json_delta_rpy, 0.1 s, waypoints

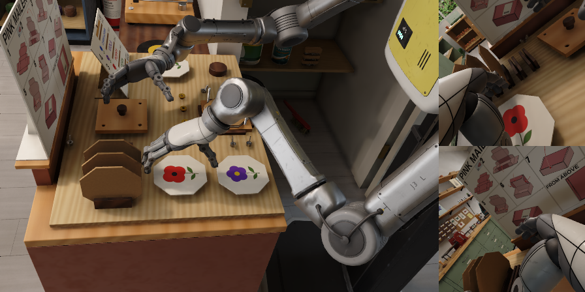R 695 -80 143, -11 97 -21, 99 11 0, 104, tips 7 -26 126, 25 127 125, 7 128 126, -12 129 122. L 580 64 66, 0 0 -100, -99 -11 0, 104, tips 7 26 126, 25 -127 126, 7 -128 125, -11 -129 122. Base. Camera 581 695 735, -10 -72 -69, -99 2 11

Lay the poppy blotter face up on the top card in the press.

{"right": {"position": {"x": 16.4, "y": 6.0, "z": 1.9}, "rotation": {"roll": 5.5, "pitch": 0.4, "yaw": -0.2}, "thumb": {"thumb_x": -0.1, "thumb_y": -0.2, "thumb_z": -0.8}, "index": {"index_x": -0.1, "index_y": 0.5, "index_z": -0.1}, "middle": {"middle_x": -0.1, "middle_y": 0.1, "middle_z": -0.7}, "ring": {"ring_x": 0.0, "ring_y": -0.1, "ring_z": 0.1}}, "left": {"position": {"x": -0.9, "y": 0.6, "z": 0.4}, "rotation": {"roll": 0.3, "pitch": 0.1, "yaw": -0.2}, "thumb": {"thumb_x": 0.1, "thumb_y": -0.3, "thumb_z": 0.7}, "index": {"index_x": 0.0, "index_y": -0.2, "index_z": -0.1}, "middle": {"middle_x": 0.0, "middle_y": -0.7, "middle_z": -0.2}, "ring": {"ring_x": -0.1, "ring_y": -0.1, "ring_z": 0.4}}, "base": {"forward": 0.0, "left": 0.5, "turn_left": 0.0}}
